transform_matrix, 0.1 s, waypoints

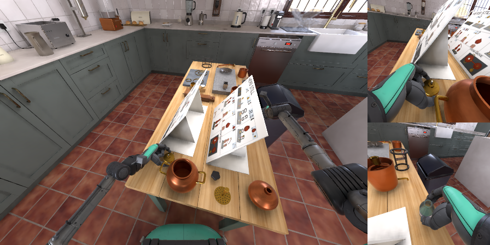R 701 -448 780, 40 26 -88, 56 -83 1, 34, tips 15 20 124, 24 69 125, 6 70 125, -10 43 56, -22 42 51. L 431 73 764, 6 -70 -71, -100 1 -9, 32, tips 15 -14 124, 15 -78 125, 6 -43 74, -10 -40 66, -21 -39 60. Base. Head 0 38. Camera 143 0 1291, 70 0 -71, 0 -100 0
right matrix: 0.725 0.563 0.396 0.701 0.497 -0.827 0.264 -0.448 0.476 0.005 -0.879 0.780; gripper: 0.034; thumb: 0.015 0.020 0.124; index: 0.024 0.069 0.125; middle: 0.006 0.070 0.125; ring: -0.010 0.043 0.056; little: -0.022 0.042 0.051
left matrix: -0.076 -0.996 0.056 0.431 -0.711 0.015 -0.703 0.073 0.699 -0.093 -0.709 0.764; gripper: 0.032; thumb: 0.015 -0.014 0.124; index: 0.015 -0.078 0.125; middle: 0.006 -0.043 0.074; ring: -0.010 -0.040 0.066; little: -0.021 -0.039 0.060
base: 0.000 0.000 0.000
head: -0.001 0.663

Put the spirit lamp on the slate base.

right matrix: 0.717 0.571 0.399 0.701 0.499 -0.821 0.278 -0.448 0.486 0.000 -0.874 0.779; gripper: 0.020; thumb: 0.016 0.039 0.121; index: 0.023 0.060 0.123; middle: 0.006 0.060 0.122; ring: -0.011 0.044 0.055; little: -0.021 0.041 0.051
left matrix: -0.073 -0.995 0.061 0.431 -0.712 0.009 -0.702 0.072 0.699 -0.095 -0.709 0.764; gripper: 0.015; thumb: 0.016 -0.033 0.122; index: 0.017 -0.058 0.122; middle: 0.006 -0.043 0.071; ring: -0.010 -0.040 0.064; little: -0.021 -0.039 0.057
base: 0.000 0.000 0.001
head: -0.010 0.656
